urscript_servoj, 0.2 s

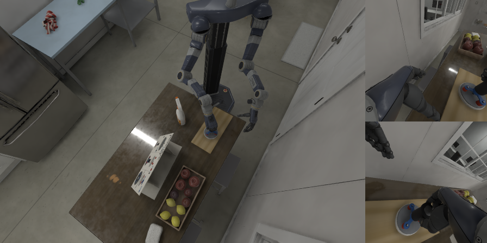R joints 39 53 -54 71 38 -67 6, 638 -263 134, 0 1 -100, 99 13 0, 17, tips 13 24 124, 15 67 125, 7 44 68, -10 40 60, -21 40 55. L joints -28 50 28 54 4 -63 21, 663 -53 134, -6 -61 -79, -99 -8 14, 96, tips 15 12 123, 21 -106 124, 4 -106 125, -13 -107 122, -28 -104 102. Torso joints 736. Base. Camera 1100 -509 1425, -40 4 -92, 22 97 -6
servoj([0.6888, 0.9197, -0.9392, 1.2453, 0.6715, -1.1749, 0.0962]) # right
rq_move(211) # right
set_thumb([0.013, 0.024, 0.124]) # right
set_index([0.015, 0.067, 0.125]) # right
set_middle([0.007, 0.044, 0.068]) # right
set_ring([-0.010, 0.040, 0.060]) # right
set_little([-0.021, 0.040, 0.055]) # right
servoj([-0.4965, 0.8677, 0.4864, 0.9489, 0.0711, -1.0941, 0.3731]) # left
rq_move(0) # left
set_thumb([0.015, 0.012, 0.123]) # left
set_index([0.021, -0.106, 0.124]) # left
set_middle([0.004, -0.106, 0.125]) # left
set_ring([-0.013, -0.107, 0.122]) # left
set_little([-0.028, -0.104, 0.102]) # left
set_torso([0.736])
set_base([0.000, 0.000, 0.0000])

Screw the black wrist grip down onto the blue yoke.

servoj([0.5969, 0.8828, -0.9348, 1.2776, 0.3413, -1.2921, 0.6041]) # right
rq_move(250) # right
set_thumb([0.019, 0.059, 0.111]) # right
set_index([0.021, 0.035, 0.111]) # right
set_middle([0.007, 0.044, 0.066]) # right
set_ring([-0.010, 0.041, 0.058]) # right
set_little([-0.021, 0.040, 0.053]) # right
servoj([-0.4947, 0.8712, 0.4862, 0.9432, 0.0706, -1.0928, 0.3729]) # left
set_base([0.000, 0.000, -0.0001])
